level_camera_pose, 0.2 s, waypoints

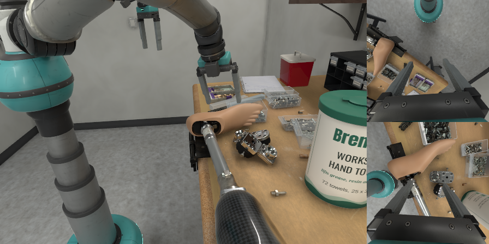R 98 255 627, 21 96 17, 92 -13 -38, 80. L -131 129 906, 0 100 0, -70 0 72, 80. Camera 1311, -3 46 89, 100 8 0
R525564407521596517592487462080 L467532476500600500430500572080

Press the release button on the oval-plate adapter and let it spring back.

R532564406531595509569484429080
